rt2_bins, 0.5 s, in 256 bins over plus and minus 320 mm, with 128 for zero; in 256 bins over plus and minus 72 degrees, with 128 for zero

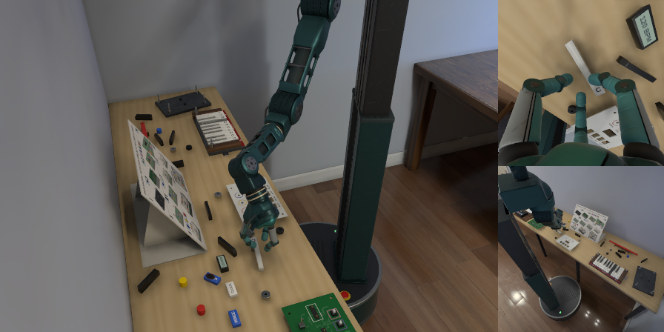R 245 493 51, 0 -1 -100, 69 -72 1, 30, tips 0 -24 153, 20 11 152, -20 12 152. Base. Camera 185 1385 954, 8 -81 -58, -100 -8 -3

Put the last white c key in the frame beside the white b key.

0 131 130 118 129 128 127 203 128 128 128 128 128 128 128 128 128 128 128 128
